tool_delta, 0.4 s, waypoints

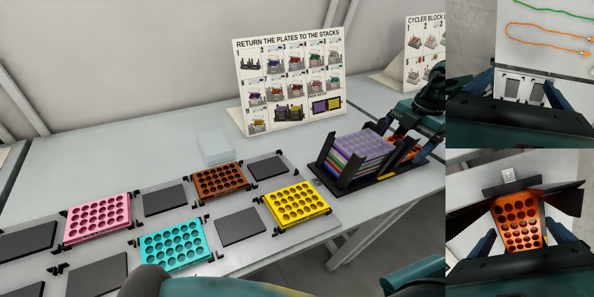R 502 400 442, 0 100 0, 36 0 -93, 103. L -495 276 30, -1 100 -2, -31 2 95, 104. Base. Head -18 43. Camera 440, 0 68 73, 100 0 0

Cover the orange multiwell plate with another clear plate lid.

R500500484500500500501
